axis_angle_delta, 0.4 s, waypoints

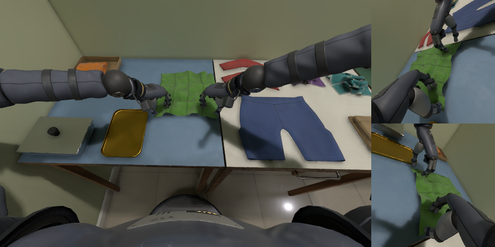R 501 -100 36, -2 2 -100, 65 76 0, 40, tips 15 19 124, 24 74 126, 7 75 125, -10 40 66, -21 39 60. L 502 100 34, 2 -2 -100, -70 71 -3, 40, tips 15 -19 125, 24 -74 126, 6 -74 125, -10 -40 66, -21 -39 59. Base. Head 0 57. Camera 120 0 515, 54 0 -84, 0 -100 0

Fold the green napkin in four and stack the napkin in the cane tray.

right position: 0.0 -0.2 -0.3; rotation: -0.18 -0.26 -0.95 4.9; gripper: 4.1; thumb: 0.0 -0.1 0.0; index: 0.0 0.0 0.0; middle: 0.0 0.0 0.0; ring: 0.0 0.0 0.0; little: 0.1 0.0 0.0
left position: 0.0 0.0 -0.1; rotation: 0.70 0.71 0.00 1.4; gripper: 4.0; thumb: 0.0 0.0 0.0; middle: 0.0 0.0 0.0; ring: 0.0 0.0 0.0; little: 0.0 0.0 0.0
base: 0.0 0.0 0.0
head: 0.0 -0.4
